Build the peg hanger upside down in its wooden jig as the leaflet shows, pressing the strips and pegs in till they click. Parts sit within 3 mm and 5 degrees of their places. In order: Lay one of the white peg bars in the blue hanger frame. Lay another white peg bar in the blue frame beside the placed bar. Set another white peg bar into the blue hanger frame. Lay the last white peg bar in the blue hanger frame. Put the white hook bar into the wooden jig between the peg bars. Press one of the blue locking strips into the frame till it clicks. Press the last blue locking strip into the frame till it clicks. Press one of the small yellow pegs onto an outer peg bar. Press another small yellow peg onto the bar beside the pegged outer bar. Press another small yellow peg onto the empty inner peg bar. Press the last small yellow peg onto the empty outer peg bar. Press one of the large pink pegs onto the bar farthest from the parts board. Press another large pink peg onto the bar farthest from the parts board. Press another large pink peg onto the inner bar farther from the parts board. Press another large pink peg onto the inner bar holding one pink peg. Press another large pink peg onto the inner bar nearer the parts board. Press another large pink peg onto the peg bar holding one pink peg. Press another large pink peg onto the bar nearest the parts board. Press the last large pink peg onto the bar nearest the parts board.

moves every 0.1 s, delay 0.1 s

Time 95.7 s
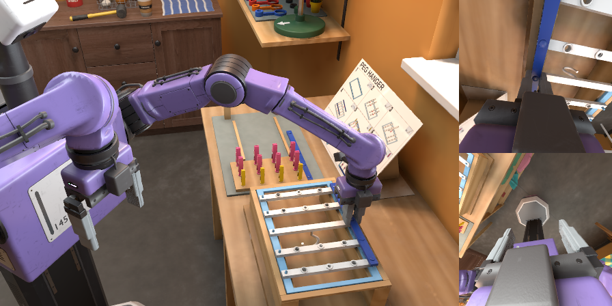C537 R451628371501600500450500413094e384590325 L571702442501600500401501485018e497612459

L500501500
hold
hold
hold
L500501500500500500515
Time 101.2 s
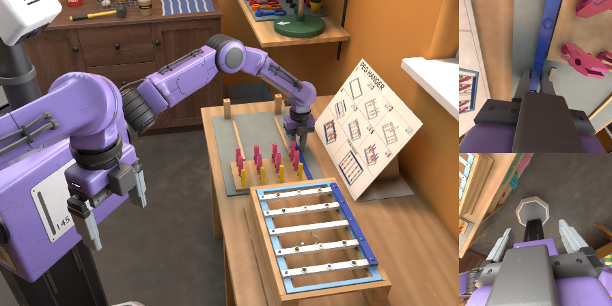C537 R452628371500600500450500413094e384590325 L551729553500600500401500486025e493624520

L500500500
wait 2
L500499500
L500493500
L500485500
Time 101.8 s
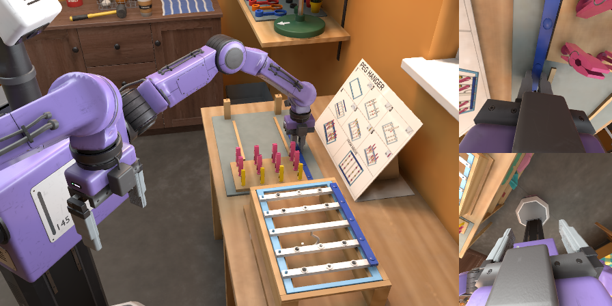C537 R452628371500600500450500413094e384590325 L551729553500600500401500486017e492624520

L499469498e496476491
L499453495e493466489
L497440489
L495434482
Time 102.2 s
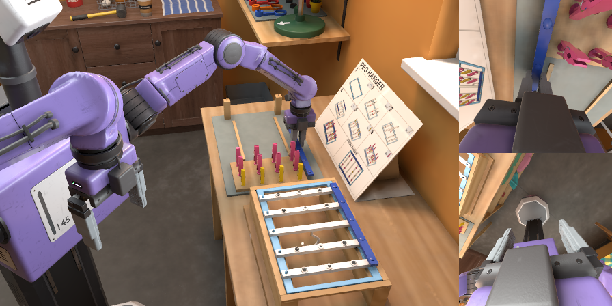C537 R452628371500600500450500413094e384590325 L551721552500600500401500486017e491618518

L491437469
L488445456
L484460444
L482474435
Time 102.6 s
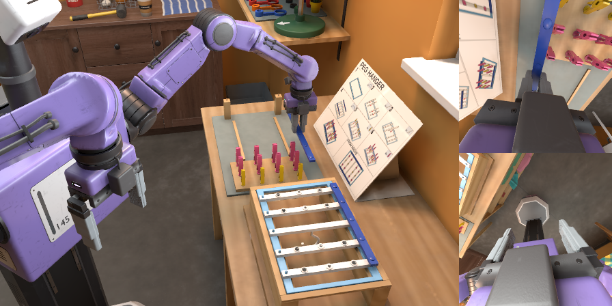C537 R452628371500600500450500413094e384590325 L549700542501600500401501486017e484598509

L481487429
L481494426
L481498425
L480499425e488479457
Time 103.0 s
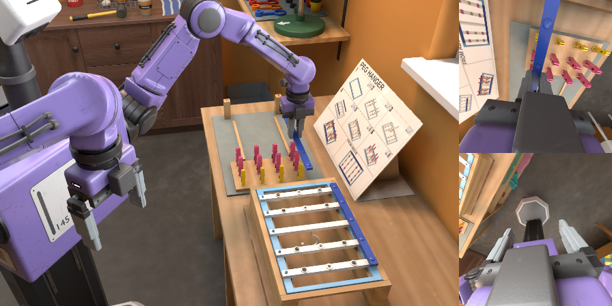C537 R452628371500600500450500413094e384590325 L544695523500600500401501486017e480590500

L480500425
L480500424500499500500
L480500424
L480500425
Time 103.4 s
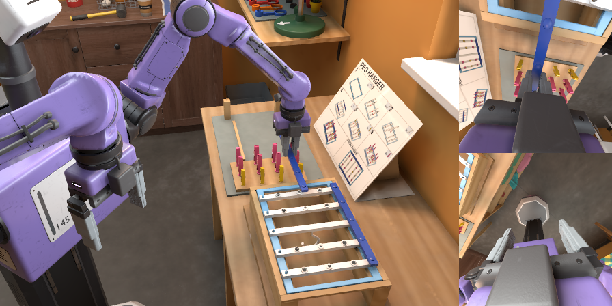C537 R452628371500600500450500413094e384590325 L537695500501600500401501486017e476583487

L480500425
L480500425
L480500424
L480501425499500501500e485498461
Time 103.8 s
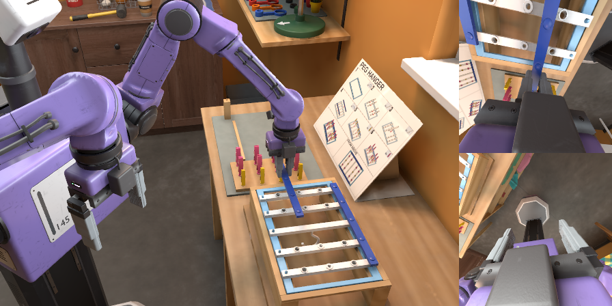C537 R452628371500600500450500413094e384590325 L531695477501600501401501485017e471580474

L481502427
L482503431
L484506439
L487508450
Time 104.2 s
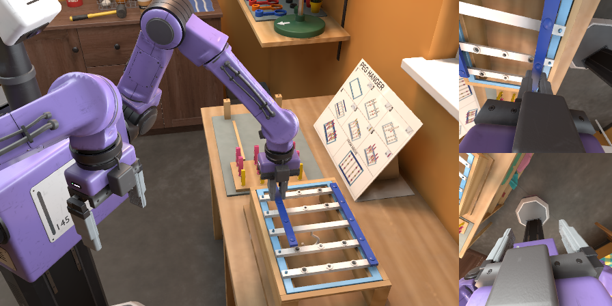C537 R452628371500600500450500413094e384590325 L524695454501600501401501485017e466580462

L491510466
L495511480
L498509491
hold
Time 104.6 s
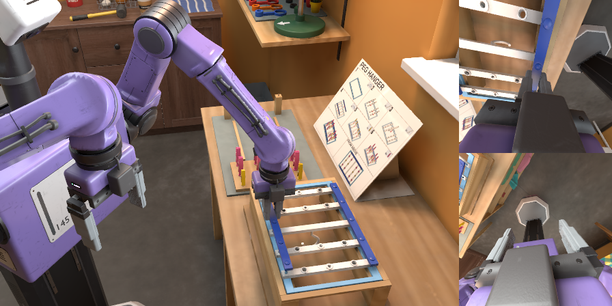C537 R452628371500600500450500413094e384590325 L521698442500600500401500485017e465581456

hold
hold
hold
L500501500
L500503500
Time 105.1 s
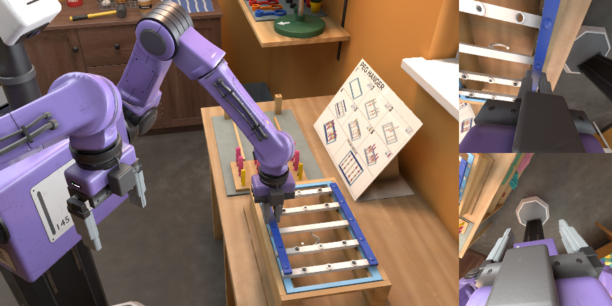C537 R452628371500600500450500413094e384590325 L521699441500600500401500485017e466582455

L500506500
L500509500
L500511500
L500511500
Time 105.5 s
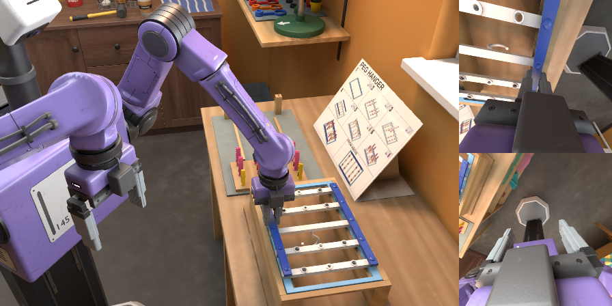C537 R452628371500600500450500413094e384590325 L521701441500600500401500485017e467583455

L500512500
L500513501
L500514501
L501515501
